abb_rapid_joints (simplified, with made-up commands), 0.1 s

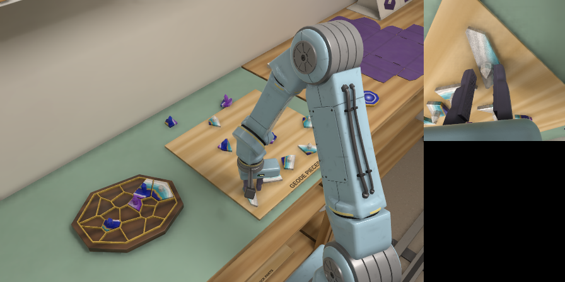R joints 25 29 12 132 -23 23 33, 420 -92 40, 0 0 -100, 59 81 0, 24. Torso joints 496. Base. Camera -28 478 884, 53 -51 -68, -70 -72 0
MoveAbsJ [24.6,29.2,12.4,132.2,-23.1,23.0,32.8], v10, fine, tool0;
g_MoveTo 24.0;
Set_torso [496.4];
Set_base [0.0,0.0,0.0];

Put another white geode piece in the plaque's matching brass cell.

MoveAbsJ [24.1,30.0,11.6,132.4,-23.2,21.7,33.4], v50, fine, tool0;
